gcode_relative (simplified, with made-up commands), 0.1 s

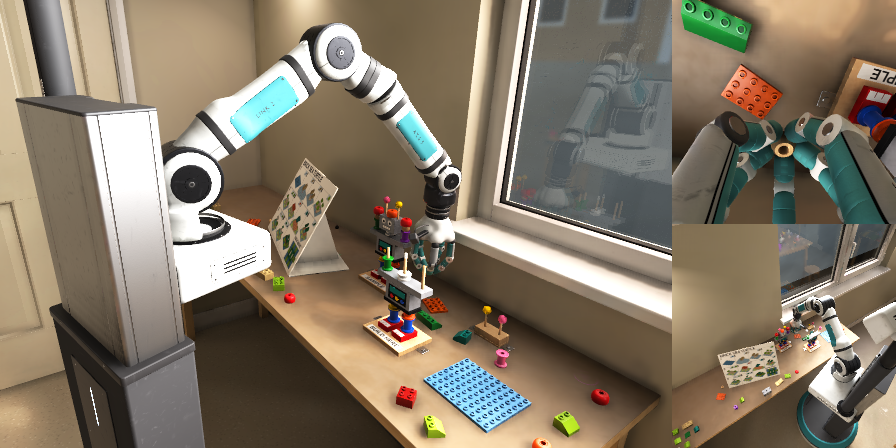R 612 -211 103, 4 8 -100, 81 58 8, 16, tips 0 -16 146, 15 -5 146, 9 13 146, -9 13 147, -16 -5 146. Base. Camera -355 -721 619, 71 61 -35, 66 -75 1

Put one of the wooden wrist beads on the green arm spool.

G91 G1 X-6.5 Y0.4 Z20.8 A0.0 B-0.1 C0.5 S0.7
